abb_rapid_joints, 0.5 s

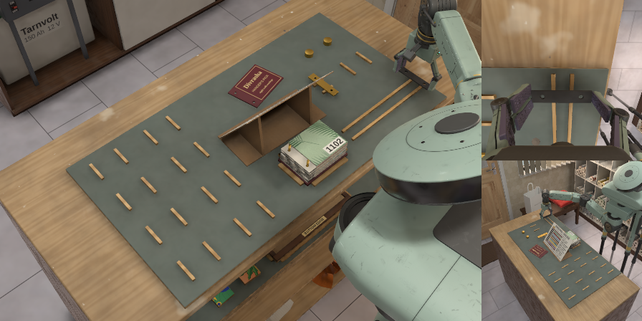R joints 99 101 -86 60 -83 98 -123, 459 -606 51, 0 -1 -100, -99 10 0, 99. Torso joints 601. Base. Camera 31 569 1198, 41 -44 -80, -74 -68 -1
MoveAbsJ [99.4,100.8,-86.3,59.9,-82.9,98.2,-122.8], vmax, fine, tool0;
g_MoveTo 99.5;
Set_torso [600.5];
Set_base [0.0,0.0,0.0];

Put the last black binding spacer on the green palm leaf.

MoveAbsJ [108.4,103.4,-81.3,87.4,-77.3,98.9,-103.2], vmax, fine, tool0;
g_MoveTo 89.6;
Set_base [0.1,0.0,0.0];
